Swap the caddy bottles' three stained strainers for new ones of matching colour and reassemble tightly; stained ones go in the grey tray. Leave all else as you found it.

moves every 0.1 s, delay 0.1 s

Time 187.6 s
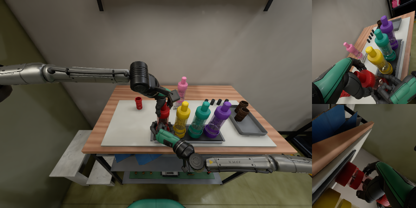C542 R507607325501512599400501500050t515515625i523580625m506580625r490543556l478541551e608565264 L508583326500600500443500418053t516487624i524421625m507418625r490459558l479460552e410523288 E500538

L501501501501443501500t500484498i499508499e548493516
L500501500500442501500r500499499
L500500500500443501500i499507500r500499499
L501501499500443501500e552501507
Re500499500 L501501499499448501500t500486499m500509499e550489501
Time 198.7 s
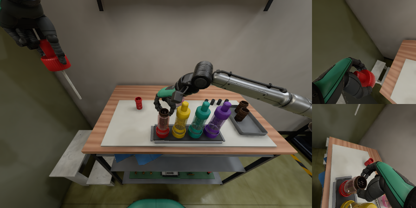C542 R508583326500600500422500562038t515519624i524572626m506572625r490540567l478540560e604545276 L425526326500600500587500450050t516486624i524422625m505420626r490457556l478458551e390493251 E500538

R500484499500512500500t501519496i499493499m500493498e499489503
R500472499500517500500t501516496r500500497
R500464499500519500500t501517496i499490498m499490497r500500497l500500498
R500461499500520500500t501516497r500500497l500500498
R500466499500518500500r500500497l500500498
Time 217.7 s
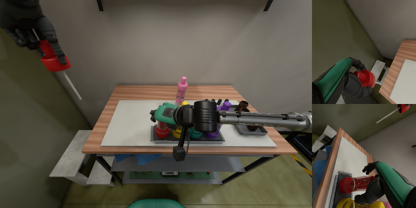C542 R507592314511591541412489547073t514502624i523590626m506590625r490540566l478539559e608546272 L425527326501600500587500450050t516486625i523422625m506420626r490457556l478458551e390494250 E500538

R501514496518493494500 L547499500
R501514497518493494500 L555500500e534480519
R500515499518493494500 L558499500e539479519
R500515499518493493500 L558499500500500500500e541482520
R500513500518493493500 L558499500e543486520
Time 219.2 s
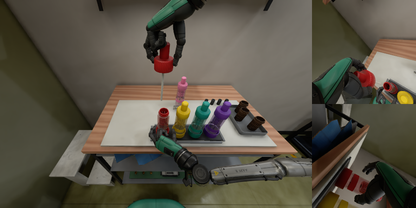C542 R507607316502518598400498502073t514502624i524590626m506590625r490540566l478539559e608563264 L507530326500600500587500450050t516486625i523422625m506420626r490457556l478458551e452484274 E500538

R499501501503499499500 L501518501e497512511
R500500500 L499508500
Lt501455484m500525492
hold
hold
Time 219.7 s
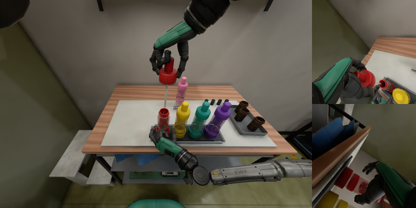C542 R508607316500512599400500500073t514502624i524590626m506590625r490540566l478539559e609563264 L510538326500600500587500450050t515486624i523422625m506420626r490457556l478458551e453489279 E500538

hold
hold
Lt505455485
hold
R500499501 L500501500
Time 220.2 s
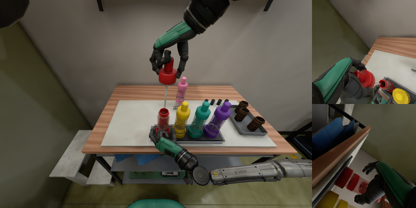C542 R508607316500512599400500500073t514502624i524590626m506590625r490540566l478539559e609563264 L510538326500600500587500450050t513486624i523423625m506420626r490457556l478458551e453489279 E500538

R499499507 L501510502e500509507
R499499513500500499500 L503522504e500517513
R500500517 L503534504
R500499518 L501541502t506455485
R500500515 L500547500
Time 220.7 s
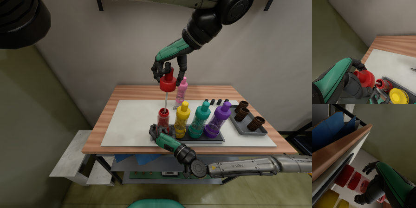C542 R507607321500512599400501500073t514502624i524590626m506590625r490540566l478539559e608563265 L511548327500600500587500450050t514486624i523423625m506420626r490457556l478458551e453494283 E500538

R500499511 L500549499
R500499507 L499546500
Re498497504 L499539501e499523512
L499528501e500520510
L499519500
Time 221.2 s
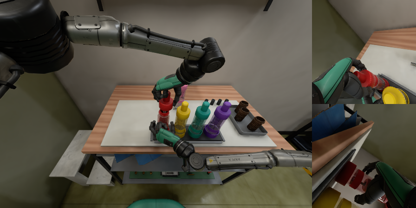C542 R507607326500512599400501500073t514502624i524590626m506590625r490540566l478539559e607561267 L510573327500600500587500450050t515486624i523422625m506420626r490457556l478458551e452507290 E500538

L499510500
hold
L500500500
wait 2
R501501499 L498501500
L496503501
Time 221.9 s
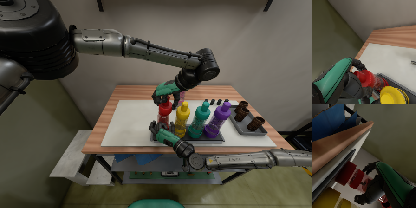C542 R507607326500512599400501500073t514502624i524590626m506590625r490540566l478539559e607561267 L510576327500600500587500450050t515486624i523422625m506420626r490457556l478458551e452508291 E500538

R501501499 L497506503494500500500
L499508505489500500500
L500507505
L500504502497500500500
L500501498
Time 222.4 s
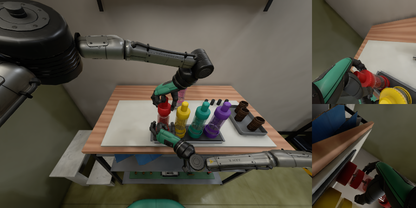C542 R508607325500512599400501500073t514502624i524590626m506590625r490540566l478539559e607561267 L509579329500600490587495450050t515486624i523422625m506420626r490457556l478458551e452512292 E500538

L500500495501500500500
L499500494507500500500
L499501494512500499500
L499501494514500499500
L499500495514499499500
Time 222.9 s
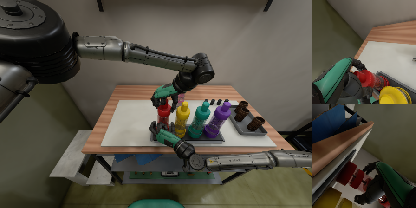C542 R508607326500512599400501500073t514502624i524590626m506590625r490540566l478539559e607561267 L509580327501600498586498450050t515486624i523422625m506420626r490457556l478458551e451510292 E500538

L500500499509500499500t505455484
L500500503502500499500
L500500505494500500500
L501500506488500501500e505504501
L501501506485500502500
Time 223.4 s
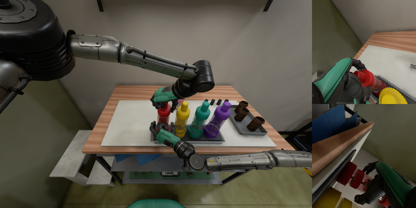C542 R508607326500512599400501500073t514502624i524590626m506590625r490540566l478539559e607561267 L509580328502600508587502450050t517486624i523422626m506420626r490457556l478458551e450510292 E500538

L501501505486500502500e506511503
L500500500491500501500e502512504
L499501496497500500500
L499502495504500499500
Rt501502500i500498500m500497500 L500501496508500499500
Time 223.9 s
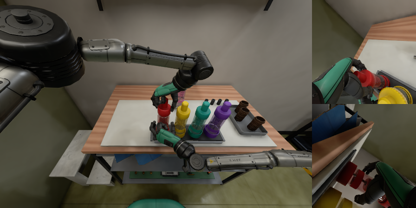C542 R508607325500512599400501500073t514502624i524590626m506590625r490540566l478539559e607561267 L509580328500599489587495451050t517486624i523422626m506420626r490457556l478458551e452513293 E500538

Rt501505500i500496500m500495500 L500503497508500499500
Ri500496500 L500504499506500499500
Rt500505500i500496500m500495500 L500505501503500500500
R500500500t500504500i500496500m500495500 L500505501501500501500
Rt500504500i500496500m501495500
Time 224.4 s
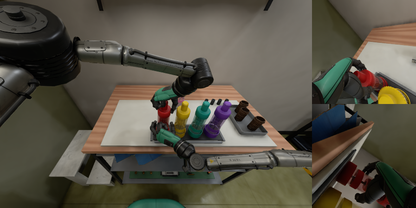C542 R508607325500512599400501500064t515507624i523586626m506585625r490540566l478539559e607561267 L509582327501600500587499450050t517486624i523422626m506420626r490457556l478458551e451513293 E500538

Rt500504500i500495500m501495500
Rt500504500i500495500m500495500 Lt502456485
Rt500504500i500495500m500501500
Rt500499500i500500499m500499500 L500501501500502501500
Rt501516498i500493499m500492498r500500499l501501499 L499501500500512501500
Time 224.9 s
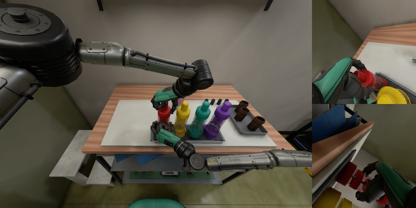C542 R508607325500512599400501500054t515512624i524581626m506581625r490540566l478539559e608561267 L509582327501600501587500450050t517486624i523422626m506420626r490457556l478458551e451513293 E500538

Rt502532493i499484498m499483496r500500497l501501498 L499501500500525501500e483490498
Rt504543487i498477496m499477493l501501497 L498501500500540500500
Rr500500497 L497501500500551500500e459487495
Rt504542486i498475495m499475492r500500497l500500498 L497501500500556500500
Rl500500498 L497501500500557500500e449497491
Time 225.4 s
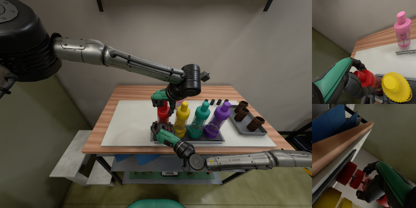C542 R508607326500512599400501500050t515515624i524580625m506580625r490540562l479540556e607562267 L509583327500600500541500409050t517486624i523422626m506421626r490457556l478458551e435509291 E500538

Rr500500497l500500498 L498501501501557500500
Rl500501498 L498502500501557500500t500455484i499521495e451508488
Rt505542486r500501497l500501498 L498502500501554500500
L497502501501550500500e468507489
Rr500501498l500501498 L498501501500546499500
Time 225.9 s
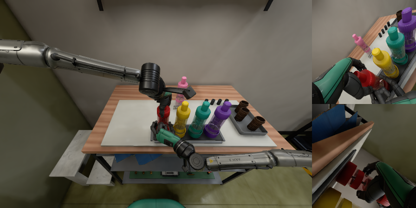C542 R508607326500512599400501500050t514515624i524580625m506580625r490541558l478541553e607561267 L508582327500600499447499415050t518486624i525422625m507421626r490457556l478458551e413511286 E500538

L498501501500543499500
L499502501500541499500t499460488i497518496m499522493
Rr500501499 L498501501501542500500t499481497i499508499m500510498e493542507
L498501501500544500500t500501500i501500500m500500501e500553510
L497501501499547500500i501499500m500499500
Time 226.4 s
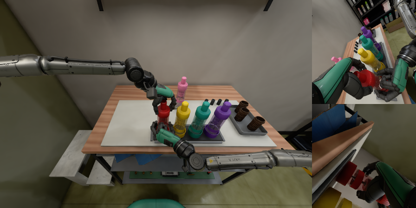C542 R508607326500512599400501500050t514515624i524580625m506580625r490541557l478541551e607561267 L508583327500600500405500468050t518486624i524422625m506420626r490457556l478458551e408522286 E500538

Rr500501499 L497501500499551500500t500502500i500499500m500499500
L498501499500552499500t499502500i500499500m500499500
L499501499500546499500t496495500i498503500m500503499r500503510l501503508
L499501500499534500500t497493500r500502506l501502505
L499500500499518501500t498498500i499501500m500501499r500501505e517499505
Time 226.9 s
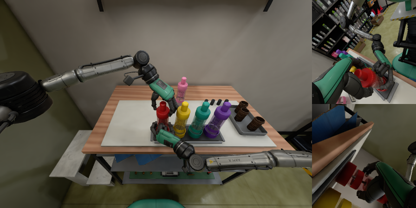C542 R507607325500512599400501500050t514515624i524580625m506580625r490543556l478541551e607562267 L507583327501600500414501550056t518488624i525417625m506418626r490458558l478459553e420538293 E500538

Rt507542486 L499500500500502501500t499505500i500497500m500496500r500500502l500500502
L500500500500485500500t499509500i500494500m500493500l500501503
L500500500500470500500m500494500r500500502
L500500500500456500500t500505500i500496500m500496500r500500502e463489486
L500499500501449500500i500499500
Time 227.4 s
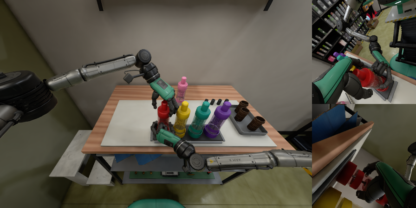C542 R508607325500512599400501500050t516515624i524580625m506579625r490543556l478541551e607561267 L507583327500600499411500546067t515494625i524412625m506411626r490460565l479461559e419537293 E500538

L501498499501450500500m500500499e472473485
L502499499500453499500m500501500
L502499500500456499500i500501500m500501500e492467491
L502500500500457499500
L502499500500457499500e509468497
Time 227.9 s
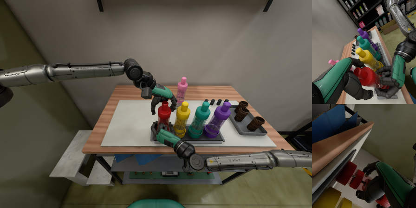C542 R508607326500512599400501500050t516515625i524579625m506579625r490543556l478541551e607561267 L507584327500600500407500463070t515496625i524411625m506411625r490460566l479461560e407524286 E500538

L501499500500455500500
L501499500501454500500
L502499501501450500500
L502499501500446500500e542487512
L502499501500444500500
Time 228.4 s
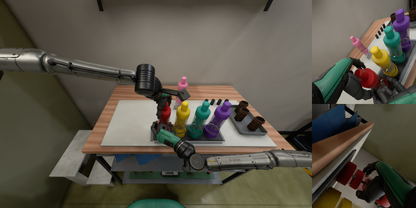C542 R508607325500512599400501500050t516515625i524579625m506579625r490543556l478541551e608561267 L508583327501600500472500404069t515496625i524411625m506411625r490460566l479461560e421512289 E500538

L501499500500443501500
L501500499500442501500e554503510
L502500499499442501500
L502500499499448501500t500496500i500505500m500505500
L502500499499458501500e535510502
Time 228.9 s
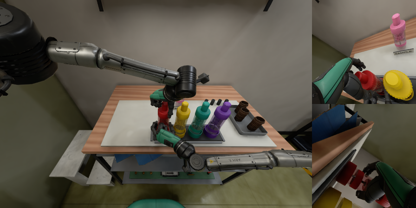C542 R508607326500512599400501500050t516515625i524579625m506579625r490543556l478541551e607561267 L508583328501600501560501420069t515496625i524411625m506411625r490460566l479461560e441512293 E500538

L501500499499473500500t500496500i500505500m500505500
L501500499500488500500t500496500i500505500m500505500
L500500499t500496500i500505500m500505500
Lt500496500i500505500m500505500
L500500500499501500500t500501500i500505500m500505500
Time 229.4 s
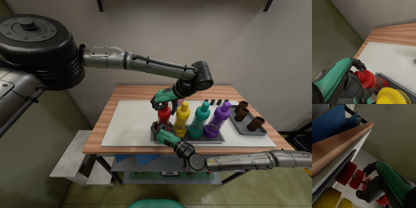C542 R508607326500512599400501500050t516515625i524579625m506579625r490543556l478541551e607562267 L509583328500600501588501452056t515490625i524419625m506419625r490460566l479461560e451515294 E500538

Rt504543485i497476495m500477493 L500500500i500505500m500500499
L500500500500508500500t500499500i500501500m500501500
L499500500500519500500t501481498i499506499m500507498r500500498l500499499
L498500499500533500500t502464493i499514497m500516496r500500497l501500497
L498500500500546500500t503454487i498521495m499521493e464487496
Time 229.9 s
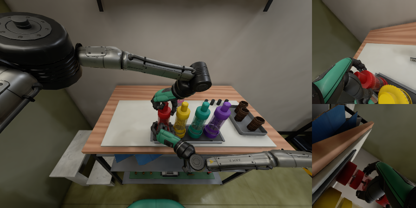C542 R508607325500512599400501500050t515515624i523580625m506579625r490543556l478541551e607562267 L509583328500600500577500436052t516489624i523423625m506422625r490460565l478461559e445514293 E500538

L498500500500554500500t502456487r500500497l501499497
L498500500500556500500t502454486i498523495m499523493r500500497l501499497
L497500500500557500500t501455486e446502490
L497500500500557500500r500500497l500500498
L498501500500555500500e455508487
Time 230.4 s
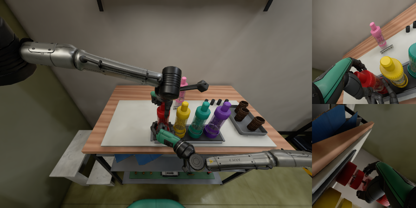C542 R507607325500512599400501500050t514515624i523580625m507580626r490543556l478541551e607561267 L508583327500600500491500400050t517488625i524423625m505422625r490460561l479460555e421512289 E500538

L498501500500551499500r500499497l500500498e463507487
L498501500500548499500e473505489
L498501500500545499500
L498501501500542500500t500455486i497523494r500499498l500499499
L498501501500542500500t499472494i498514497m501514496r500499499e493535505
